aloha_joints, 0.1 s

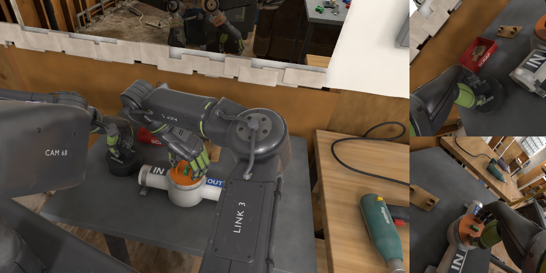R joints 110 -7 -102 79 -81 114 -24, 436 45 104, -1 -1 -100, 24 -97 0, 49, tips 16 14 125, 21 78 125, 4 78 126, -12 72 122, -28 74 109. L joints 124 66 -123 130 64 -63 67, 435 265 63, 0 -1 -100, -100 6 0, 20, tips 15 -28 125, 21 -63 126, 4 -64 126, -13 -62 122, -28 -60 109. Torso joints 303. Base. Camera 1 -198 636, 69 32 -65, 45 -89 5
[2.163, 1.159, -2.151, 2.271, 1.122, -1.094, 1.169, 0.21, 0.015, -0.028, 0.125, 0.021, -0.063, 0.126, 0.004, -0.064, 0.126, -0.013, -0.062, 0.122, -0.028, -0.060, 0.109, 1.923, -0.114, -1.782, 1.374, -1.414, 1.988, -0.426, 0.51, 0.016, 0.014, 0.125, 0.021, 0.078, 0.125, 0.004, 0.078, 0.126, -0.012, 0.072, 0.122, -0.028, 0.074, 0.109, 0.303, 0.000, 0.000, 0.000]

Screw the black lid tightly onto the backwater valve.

[2.161, 1.159, -2.152, 2.272, 1.119, -1.093, 1.170, 0.04, 0.016, -0.037, 0.122, 0.021, -0.060, 0.125, 0.004, -0.060, 0.125, -0.013, -0.060, 0.122, -0.028, -0.060, 0.109, 1.918, -0.115, -1.785, 1.375, -1.418, 1.983, -0.424, 0.36, 0.017, 0.028, 0.123, 0.021, 0.070, 0.124, 0.004, 0.073, 0.125, -0.012, 0.073, 0.122, -0.027, 0.074, 0.109, 0.303, 0.000, 0.000, 0.000]
